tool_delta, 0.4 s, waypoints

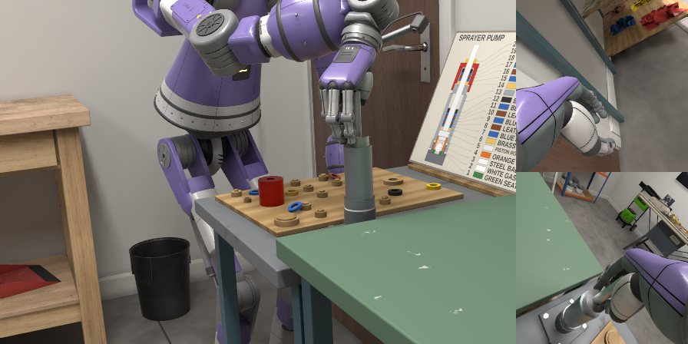R 133 184 1023, -1 100 0, -61 -1 -79, 4, tips 0 46 118, 24 67 127, 7 63 125, -10 41 62. L 270 686 1701, 0 100 0, -61 0 79, 34, tips 15 -22 124, 21 -72 125, 4 -71 126, -12 -72 122. Base. Camera 1121, -2 22 97, 100 7 0

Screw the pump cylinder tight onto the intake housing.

R509492501501500434546t518466507i499507499m499513500r500499504 L499499501500500500501t500500500i500501500m500500500r500500500 B500500501
